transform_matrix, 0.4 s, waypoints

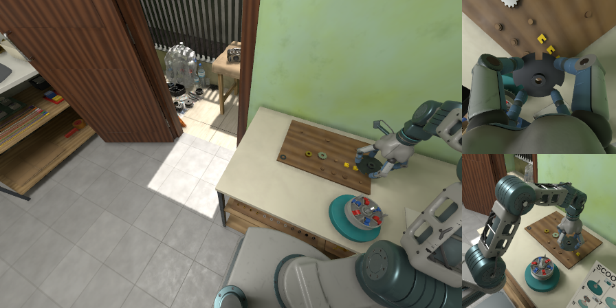R 566 -172 937, 1 0 -100, 3 -100 0, 82, tips 0 -51 157, 50 0 157, 0 50 157, -51 0 157. Base. Camera 5 192 1542, 51 23 -83, 41 -91 0
matrix: 1.000 0.026 0.006 0.566 0.026 -1.000 -0.004 -0.172 0.006 0.004 -1.000 0.937; gripper: 0.082; thumb: 0.000 -0.051 0.157; index: 0.050 0.000 0.157; middle: 0.000 0.050 0.157; ring: -0.051 0.000 0.157
base: 0.000 0.000 0.000

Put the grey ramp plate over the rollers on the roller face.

matrix: 0.984 -0.177 -0.006 0.410 -0.177 -0.984 0.002 -0.175 -0.006 -0.001 -1.000 0.980; gripper: 0.067; thumb: 0.000 -0.038 0.154; index: 0.033 0.000 0.153; middle: 0.000 0.033 0.153; ring: -0.033 0.000 0.153
